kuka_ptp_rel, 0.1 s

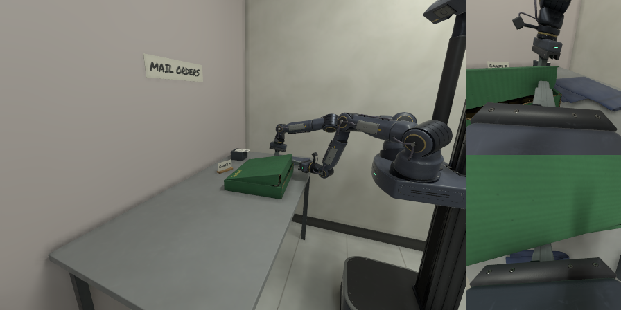R joints -2 91 -71 15 -123 -73 76, 735 -223 78, 14 7 -99, 99 5 15, 0. L joints -42 99 -19 76 18 -74 -3, 599 -172 96, 91 -42 5, -42 -91 -2, 0. Torso joints 584. Base. Camera 348 1212 520, 44 -86 -27, -89 -45 -2

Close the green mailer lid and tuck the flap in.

L: PTP_REL {A1 0.07, A2 0.19, A3 0.00, A4 -0.23, A5 -0.01, A6 0.01, A7 -0.02}
L: GRIP(4.4)
